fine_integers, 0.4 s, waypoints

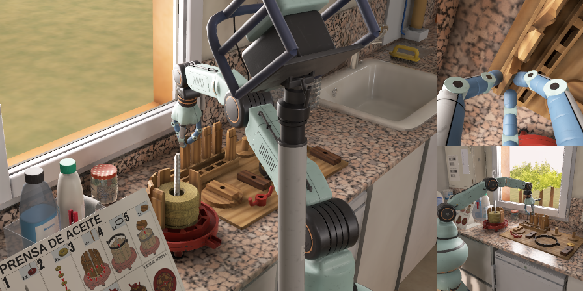R 655 -290 142, 15 -13 -98, -99 6 -16, 18, tips 0 -19 147, 11 7 146, -16 10 146. Base. Camera -557 1100 1060, 55 -71 -45, -78 -63 4
65531,-28976,14213,-21219,22692,-3124,1774,0,-1902,14674,1124,666,14641,-1589,952,14628,0,0,0

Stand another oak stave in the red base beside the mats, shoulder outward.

65512,-28978,14209,-21146,22686,-3128,1326,0,-1894,14665,508,276,14664,-1536,927,14596,-26,-37,0
